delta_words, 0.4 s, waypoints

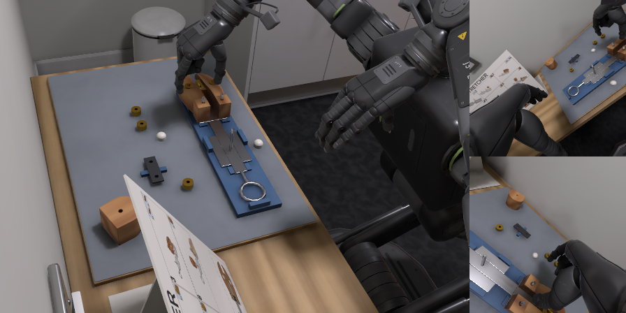R -16 598 809, 0 100 0, -88 0 -48, 44, tips 15 6 125, 15 88 126, 6 43 73, -10 40 66, -22 39 59. L 239 509 597, 0 100 0, 95 0 30, 96, tips 15 12 123, 21 -106 124, 4 -106 125, -13 -107 122, -28 -104 102. Camera 718, 6 70 71, 100 -9 0

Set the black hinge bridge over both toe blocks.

R left 30 down 20 near 60 ccw 34 open 10t500493500i500506499m500500501r500499499l500500499 L near 1 tipaway 0
